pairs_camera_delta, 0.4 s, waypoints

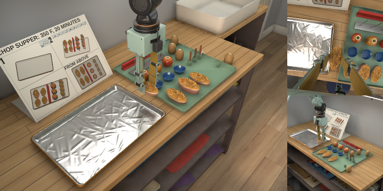R 15 -51 1030, 2 75 66, 67 -50 55, 54. Camera 728, -1 -76 -65

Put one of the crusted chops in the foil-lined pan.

position x=-129 y=+57 z=-63 rotation rx=-0.6 ry=-1.0 rz=+0.4 grip=-4
